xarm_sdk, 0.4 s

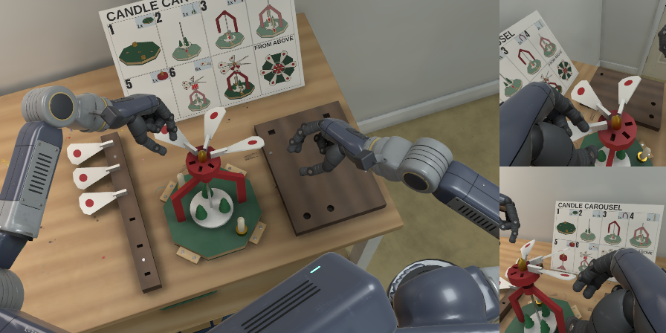R 430 -163 266, 10 67 -74, 99 0 14, 29, tips 15 25 124, 24 69 125, 6 69 125, -10 40 66, -21 39 59. L 543 57 266, -42 -32 -85, -65 76 4, 8, tips 15 -30 125, 16 -63 125, 7 -44 74, -10 -41 66, -21 -39 59. Base. Camera -37 88 1307, 42 -14 -90, -32 -95 -1
right.set_servo_cartesian([430.1, -163.2, 265.8, 169.5, -41.6, 96.8])
right.set_gripper_position(261)
right.move_thumb(15.1, 24.6, 124.3)
right.move_index(24.1, 69.0, 125.5)
right.move_middle(6.1, 69.0, 124.9)
right.move_ring(-9.6, 40.2, 65.8)
right.move_little(-20.9, 38.5, 59.1)
left.set_servo_cartesian([542.9, 57.4, 266.5, 177.4, -32.2, -137.8])
left.set_gripper_position(75)
left.move_thumb(14.9, -30.2, 124.7)
left.move_index(15.7, -63.3, 125.3)
left.move_middle(6.6, -44.0, 74.3)
left.move_ring(-9.6, -40.6, 65.7)
left.move_little(-21.2, -39.4, 59.3)
base.move(0.0, 0.0, 0.0)

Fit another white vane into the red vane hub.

right.set_servo_cartesian([430.2, -162.1, 265.7, 169.6, -41.5, 96.8])
right.set_gripper_position(263)
right.move_thumb(15.3, 24.7, 124.3)
right.move_index(24.0, 68.7, 125.4)
right.move_middle(6.1, 69.1, 124.9)
right.move_ring(-9.7, 40.1, 65.8)
right.move_little(-20.8, 38.4, 58.2)
left.set_servo_cartesian([552.0, 128.9, 262.0, 178.4, -32.9, -121.0])
left.set_gripper_position(77)
left.move_thumb(15.0, -29.7, 124.7)
left.move_index(15.7, -63.6, 125.3)
left.move_little(-21.0, -39.4, 59.4)
base.move(0.0, 0.1, 0.0)
